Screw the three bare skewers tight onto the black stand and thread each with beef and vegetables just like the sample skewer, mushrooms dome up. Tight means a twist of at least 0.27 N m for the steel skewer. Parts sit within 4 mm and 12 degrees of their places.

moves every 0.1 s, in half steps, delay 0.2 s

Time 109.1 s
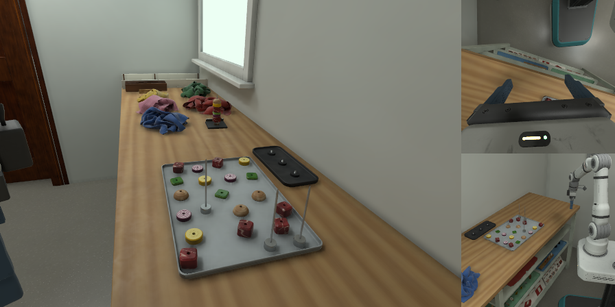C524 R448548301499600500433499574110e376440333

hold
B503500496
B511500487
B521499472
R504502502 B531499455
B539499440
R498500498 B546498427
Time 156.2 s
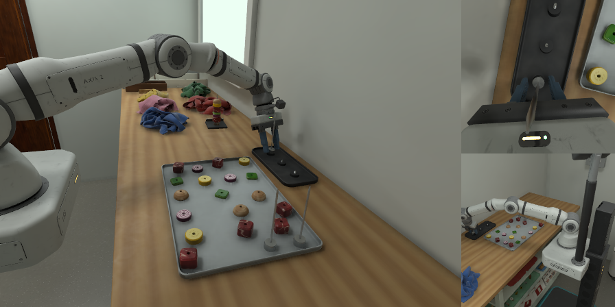C524 R542594473527593474430500429042e461506431

R501498502500412500500
R500498500500418500500
R500500500500436500500
R500500500502456499460
R500500500502478499460
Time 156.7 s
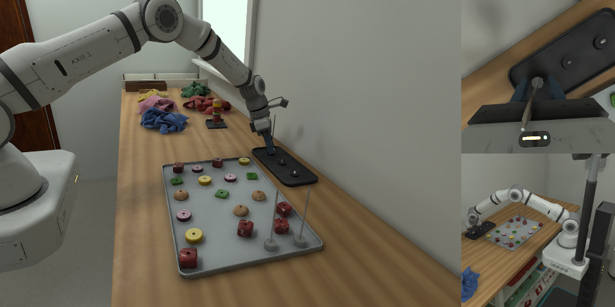C524 R542594473537593499497500400042e458491424

R500498500500492500460
hold
hold
hold
R498498496500504500500
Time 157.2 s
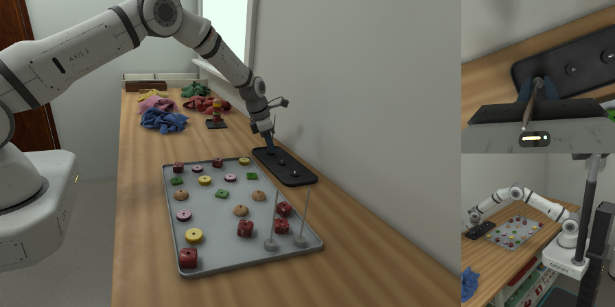C524 R542594474537593503507501400024e458489423

R498498496500516500500
R498498496500528500500
R498498496500524500500
hold
hold
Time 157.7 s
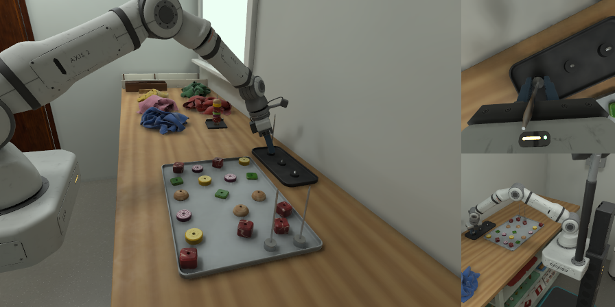C524 R542594474537593498494500400024e458491424

hold
R499498498500516500500
R498498496500530500500
R499498498500524500500
hold
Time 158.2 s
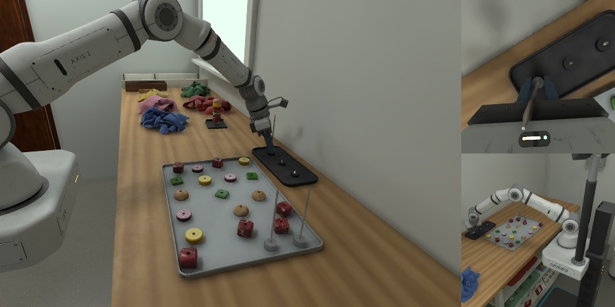C524 R542594474537593494483500401024e458492426

hold
R499498498500516500500
R499498498500530500500
R499498498500524500500
hold
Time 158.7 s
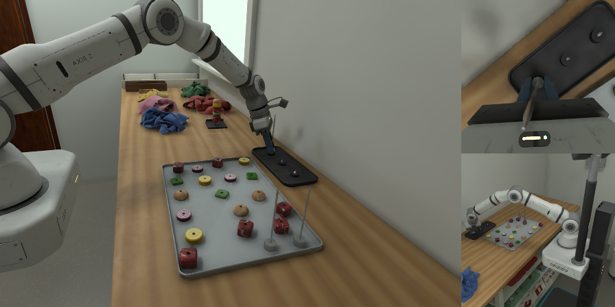C524 R542594474536593489470500405024e458495427

hold
R499498498500516500500
R497498499500530500500
R497498499500524500500
hold
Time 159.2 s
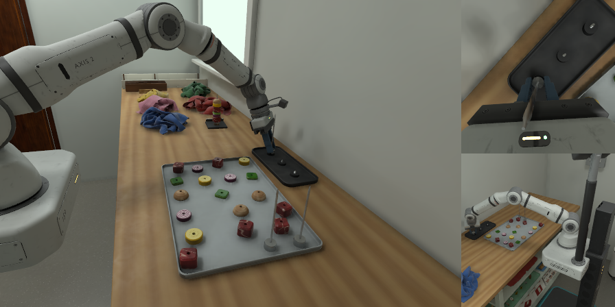C524 R542594474534593484456500410024e459497428

hold
R497498499501516502500
R497498499501528502500
R497498499500522500500
hold
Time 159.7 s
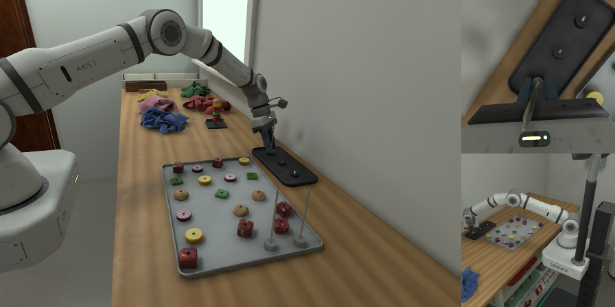C524 R542594473531593480446500416024e459499429

hold
R498498501500516500500
R497498499500528500500
R498498501500522500500
hold
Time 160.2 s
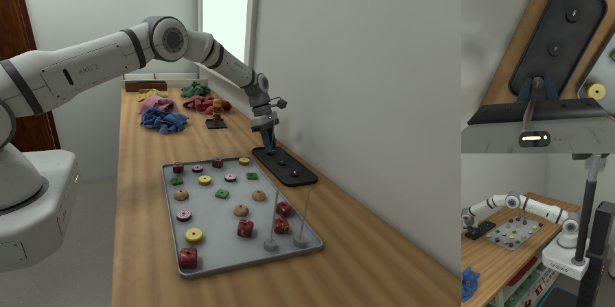C524 R541594473528593475433500426024e460505431

R498498501500502500500
hold
R498498501500502500500
R498498501500516500500
R498498501500528500500
R498498501500522500500
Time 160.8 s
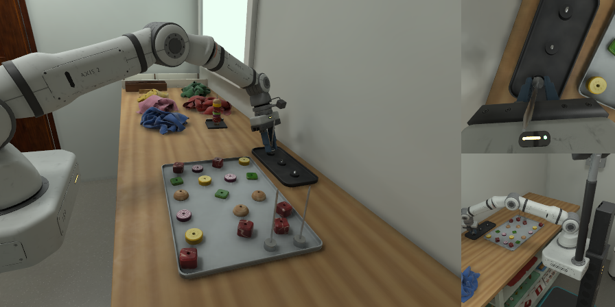C524 R541594473527593474430500429024e460506431

hold
hold
R498498501501516502500
R498498501501528502500
R500498500500522500500
